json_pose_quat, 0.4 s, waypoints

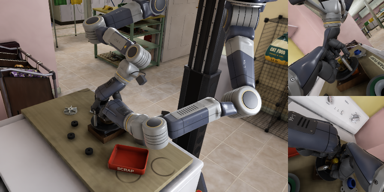R 503 -2 93, 1 0 -100, 93 -36 1, 16, tips 17 25 107, 17 69 108, 6 43 74, -10 40 66, -22 39 60. L 516 26 102, 0 -67 -74, -1 74 -67, 0, tips 21 -44 80, 18 -47 124, 6 -44 74, -10 -40 66, -22 -38 59. Base. Camera 913 550 567, -64 -59 -49, -71 70 7
{"right": {"position": [0.503, -0.002, 0.093], "rotation": [0.002, 0.826, 0.564, 0.002], "gripper": 0.016, "thumb": [0.017, 0.025, 0.107], "index": [0.017, 0.069, 0.108], "middle": [0.006, 0.043, 0.074], "ring": [-0.010, 0.040, 0.066], "little": [-0.022, 0.039, 0.060]}, "left": {"position": [0.516, 0.026, 0.102], "rotation": [0.000, -0.004, 0.934, -0.358], "gripper": 0.000, "thumb": [0.021, -0.044, 0.080], "index": [0.018, -0.047, 0.124], "middle": [0.006, -0.044, 0.074], "ring": [-0.010, -0.040, 0.066], "little": [-0.022, -0.038, 0.059]}, "base": [0.000, 0.000, 0.000]}

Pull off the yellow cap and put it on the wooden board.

{"right": {"gripper": 0.008, "thumb": [0.017, 0.030, 0.107], "index": [0.017, 0.064, 0.108], "middle": [0.006, 0.043, 0.075], "ring": [-0.011, 0.040, 0.066], "little": [-0.021, 0.039, 0.060]}, "left": {"position": [0.516, 0.025, 0.093], "rotation": [0.001, -0.004, 0.934, -0.358], "index": [0.017, -0.048, 0.125], "ring": [-0.010, -0.040, 0.067]}}
